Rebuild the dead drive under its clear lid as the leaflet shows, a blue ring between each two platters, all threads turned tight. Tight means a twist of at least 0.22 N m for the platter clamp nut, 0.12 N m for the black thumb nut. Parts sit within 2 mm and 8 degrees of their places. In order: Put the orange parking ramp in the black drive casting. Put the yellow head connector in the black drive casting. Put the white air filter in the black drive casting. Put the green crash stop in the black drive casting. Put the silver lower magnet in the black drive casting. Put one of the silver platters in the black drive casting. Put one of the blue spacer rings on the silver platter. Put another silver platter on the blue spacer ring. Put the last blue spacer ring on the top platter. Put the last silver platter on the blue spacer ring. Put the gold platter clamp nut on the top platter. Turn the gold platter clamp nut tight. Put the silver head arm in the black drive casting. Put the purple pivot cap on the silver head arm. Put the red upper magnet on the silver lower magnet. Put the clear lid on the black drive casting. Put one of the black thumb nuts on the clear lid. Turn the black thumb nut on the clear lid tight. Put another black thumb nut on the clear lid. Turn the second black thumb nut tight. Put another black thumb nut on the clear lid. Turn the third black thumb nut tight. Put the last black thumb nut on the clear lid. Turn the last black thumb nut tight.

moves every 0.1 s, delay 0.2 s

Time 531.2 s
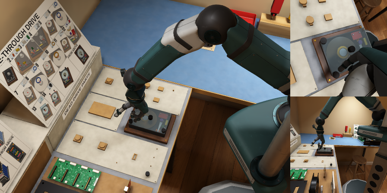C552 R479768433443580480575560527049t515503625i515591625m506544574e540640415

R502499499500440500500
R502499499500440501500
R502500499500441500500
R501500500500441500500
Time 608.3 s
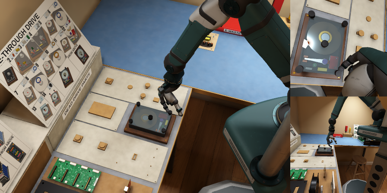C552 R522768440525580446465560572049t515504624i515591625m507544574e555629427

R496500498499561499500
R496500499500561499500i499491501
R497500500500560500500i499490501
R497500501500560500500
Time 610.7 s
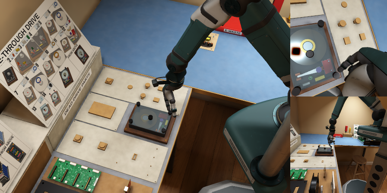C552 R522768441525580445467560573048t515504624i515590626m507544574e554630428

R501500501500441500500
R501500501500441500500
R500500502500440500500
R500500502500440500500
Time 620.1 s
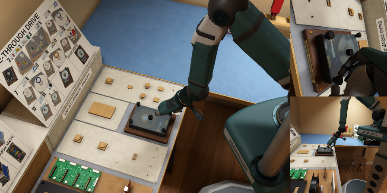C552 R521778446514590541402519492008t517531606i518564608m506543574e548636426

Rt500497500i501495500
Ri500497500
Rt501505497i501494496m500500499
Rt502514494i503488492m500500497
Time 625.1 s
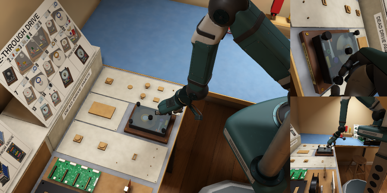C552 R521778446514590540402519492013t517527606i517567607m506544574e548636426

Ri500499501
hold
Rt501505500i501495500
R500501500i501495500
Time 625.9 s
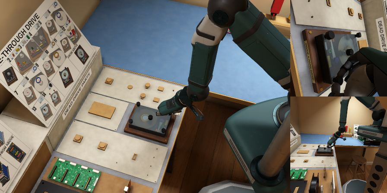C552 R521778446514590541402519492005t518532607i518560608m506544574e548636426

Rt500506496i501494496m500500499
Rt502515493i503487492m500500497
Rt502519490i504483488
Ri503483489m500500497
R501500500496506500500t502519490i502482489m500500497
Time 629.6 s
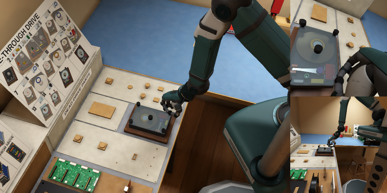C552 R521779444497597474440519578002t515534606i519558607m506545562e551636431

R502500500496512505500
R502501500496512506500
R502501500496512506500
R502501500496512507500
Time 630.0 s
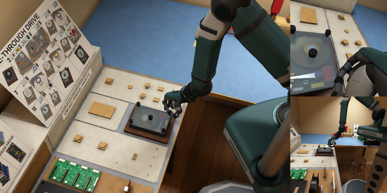C552 R520779443485595471452518586002t515534606i518558607m506545562e551637432

R502501500496512507500
R502501500496512507500
R502500500497508505500
hold
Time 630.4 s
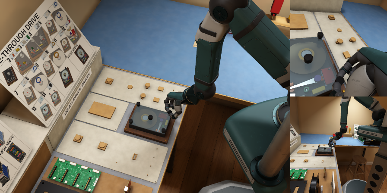C552 R520779443471591470464519592002t517534606i519557607m506545562e550639433

hold
Rt504515490i502488494
Rt502505497i501495498
Rt500499500i500501500
Rt500497500i500502500
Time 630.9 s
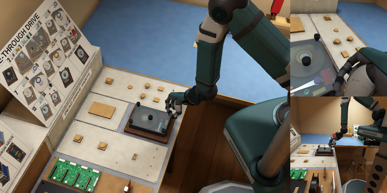C552 R520779443469590471467519592003t517534607i518558607m506545562e550639433

Rt499495500i499504500
Rt500493499i499507500m500499505
Rt500495500i499507500m500499506
Rt500499499i499504500m500501507
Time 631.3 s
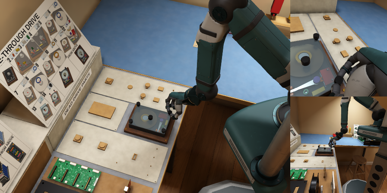C552 R520779444469590470467519593011t517528607i518563607m506544563e550639433

R500500500501498499500t500501500i500501500m500500506
R500500500504488493500m500500505
R499499500508476487500m500499504
R499499500510468483500
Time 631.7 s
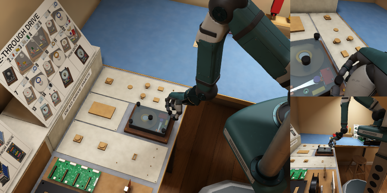C552 R520779443474592471462518591014t517527606i517567607m506544572e550638433

R498499500511466483500
R499499500511466486500
R498499500513465489500
R499499499513465491500
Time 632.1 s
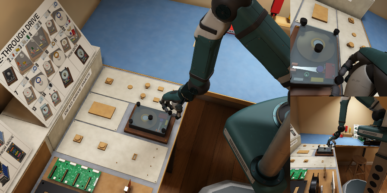C552 R521779444507598481428518567013t517527607i517567607m506543574e551635430

R499499499514465492500
R499500499516465494500
R499500499518465496500
R499500499519465497500
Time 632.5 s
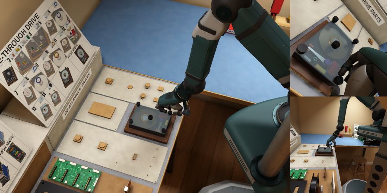C552 R521779445521597509406518529013t517527607i517567607m506543574e550635428

R500500499519468497500
R500500499513480498500
R500500499505492500500
Ri500500501
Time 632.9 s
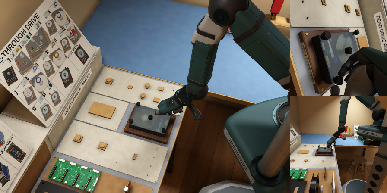C552 R521778446515590540402519493013t517527607i517567607m506543574e548636426

hold
Rt500505500i500495501
Rt501505500
Ri501495500
Ri501494500
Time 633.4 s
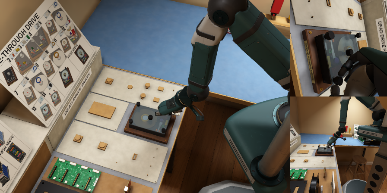C552 R521778446514590541402519492010t517529607i517564608m506543574e548636426

Rt500497500i501495500
Rt500498499i500499499
Rt500506497i501494496m500500499
Rt501515493i502487491m500500497
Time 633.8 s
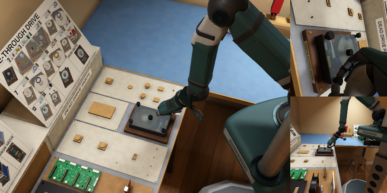C552 R521778446514590541402519492007t518529607i518560608m506543574e548636426

Rt502516492i503485490
Rt501510495i502489494m500500497
R500499501499501500500t501507497i502491496m500500497
R500499501494509500500t500507498m500500497
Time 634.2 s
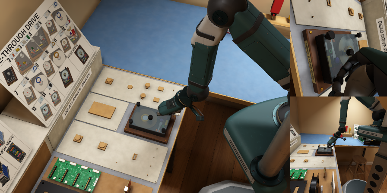C552 R521778446514590541402519492003t518533605i518559607m506543571e548636426

R501500501488519500500t500507497m500500497
R501500501486523500500i501491496m500500497
R501500501487522501500t501508496i501490496m500500497
R501500501490518501500t502510494i502488494m500500497
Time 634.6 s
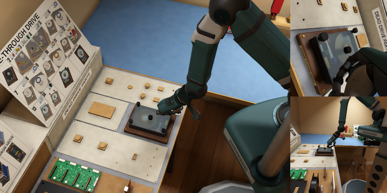C552 R521778445521595525402519510003t517533606i519559607m506544567e549635427

R501500501493514501500t502508495i502490495m500500497
R501500501494512502500t502510494i502488494m500501498
R501500500495511502500
R501500500495511502500t503511494i501488494m500501499
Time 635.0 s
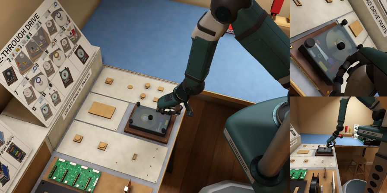C552 R521779445522597509406519529003t517533606i520558607m506544563e550635428

R501500500495512502500t503512493i500487493
R501500501495512502500t504514492i500485492
R501500501495511502500t504516490i501484490
R501500501495511502500t506518489i504483490
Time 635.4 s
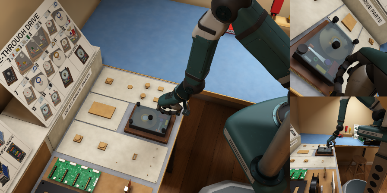C552 R521779444520598498412519543003t515534606i518558607m506545563e550635428

R501500501495512502500
R501500501496512503500
R502500501496512503500
R502500501496511503500
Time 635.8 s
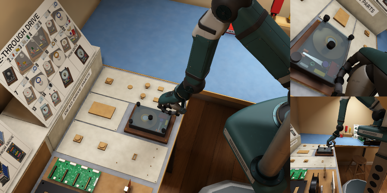C552 R521779444515598489419519555003t514534606i519558607m506545563e551635429

R502500501496512503500
R502500501496512503500
R502500501496512503500
R502500501496512503500
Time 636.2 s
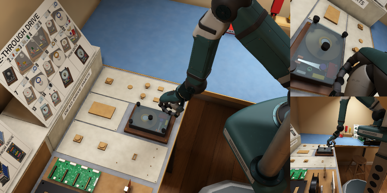C552 R521779444508598482427518566003t517534606i519558606m506545563e551635430

R502500501496512504500
R502500501496512504500
R502500500496512504500
R502500500496512504500
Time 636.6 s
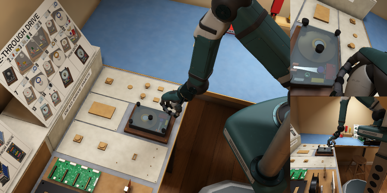C552 R521779444499597476438519576003t516534606i519558606m506545563e551636431

R502500500496512505500t506518487i503484491
R502500500496512505500
R502500500496511505500
R502500500497511506500
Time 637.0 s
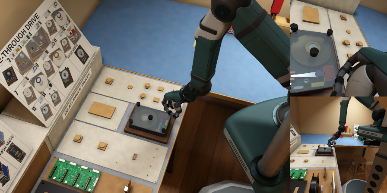C552 R520779443488595471450519584002t515534606i519558607m506545563e551636431

R502500500497512507500
R501500500496512507500
R501500500496511507500
R502500500497507504500
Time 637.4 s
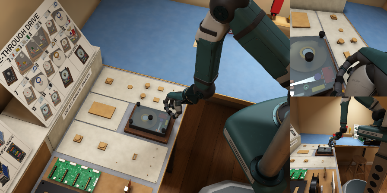C552 R520779443474592470462518591002t517534606i520558607m506545563e550638432

hold
R502500500499501500500
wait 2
Rt503514491i501487493
Rt501505497i500495498
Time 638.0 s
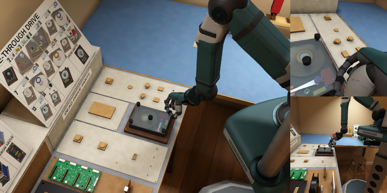C552 R520779443469590471466519592002t518535606i520558607m506545563e550639433

R501500500t500499500i500501500
Rt499496501i498503500
Rt500495501i500504500
Rt499488500i499513499m500499505
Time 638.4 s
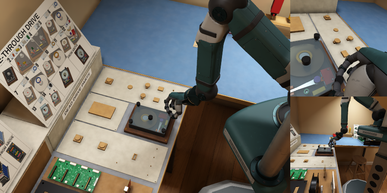C552 R520779443469590470467519592005t518532607i520560608m506545563e550639433

Rt499489499i497513499m500499506
Rt499494499i497508500m500500506
Rm500500506
Ri499499501m500500506
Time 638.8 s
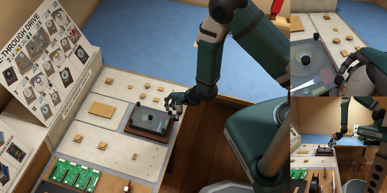C552 R520779443469590470467519592022t517521606i518573607m506544568e550639433

R500499500
R500492500
R499485502501499500500
R494480507502496498500
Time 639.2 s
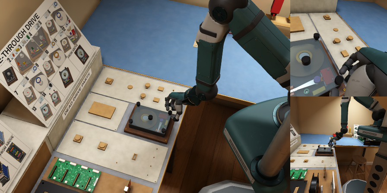C552 R520778443469590470467519592022t516521606i517572608m506544574e550638432

R488479512503493496500
R483479517505490494500
R481479519506488494500
R480479521506487493500
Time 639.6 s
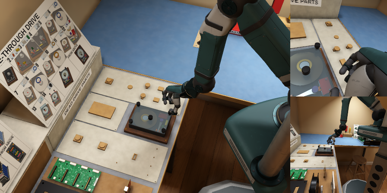C552 R516770448476593472460517590022t516521606i517572608m506544574e555630429

R480478521506487493500
R480479521505487493500
R480479520505487494500
R480479520506487494500
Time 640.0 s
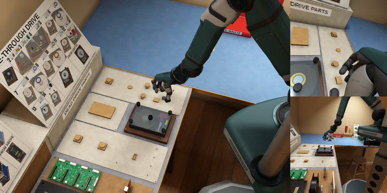C552 R509761456490597476445515582022t516521606i517572608m506544574e559625427

R481480520505487494500
R484484516504489495500
R488488512503492496500
R494493506
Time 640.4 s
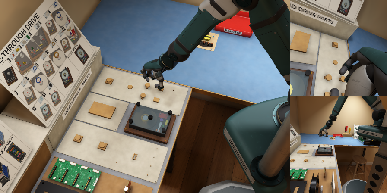C552 R501753464502598482433515572022t516521606i517572608m506544574e561624427

R498497502501498500500
hold
R500500500500500500500
hold
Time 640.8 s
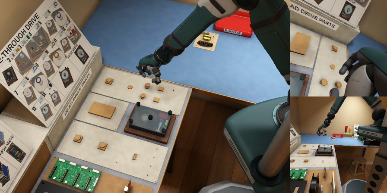C552 R500752466504599484430514570022t516521606i517572608m506544574e561624427

hold
hold
hold
hold
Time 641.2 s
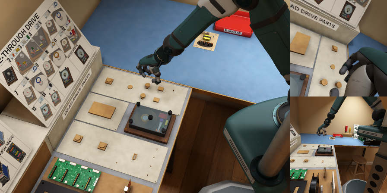C552 R500752466504599484430515570022t516521606i517572608m506544574e561624427

hold
hold
hold
hold
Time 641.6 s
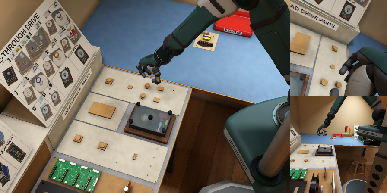C552 R500752466504599484430515570022t516521606i517572608m506544574e561624427

hold
hold
hold
hold
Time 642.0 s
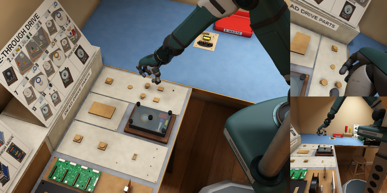C552 R500752466504599484430515570022t516521606i517572608m506544574e561624427

done
